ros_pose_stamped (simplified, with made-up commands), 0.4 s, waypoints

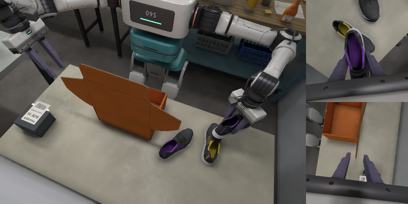R 522 -227 329, 0 34 -94, 100 0 0, 40. L 389 471 160, 8 0 -100, -68 -73 -5, 49. Base. Camera 832 264 835, -52 -17 -83, -37 93 4
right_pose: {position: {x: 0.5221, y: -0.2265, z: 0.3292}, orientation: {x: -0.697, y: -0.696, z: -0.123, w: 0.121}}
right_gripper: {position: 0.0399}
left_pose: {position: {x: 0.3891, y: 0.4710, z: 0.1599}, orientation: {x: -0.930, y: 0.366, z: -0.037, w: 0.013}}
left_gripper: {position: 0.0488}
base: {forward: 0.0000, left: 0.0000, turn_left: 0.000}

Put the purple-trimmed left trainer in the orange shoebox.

right_pose: {position: {x: 0.5223, y: -0.2270, z: 0.3290}, orientation: {x: -0.697, y: -0.696, z: -0.123, w: 0.121}}
left_pose: {position: {x: 0.4077, y: 0.3069, z: 0.1782}, orientation: {x: -0.859, y: 0.510, z: -0.045, w: 0.033}}
left_gripper: {position: 0.0398}
base: {forward: -0.0002, left: 0.0000, turn_left: 0.000}
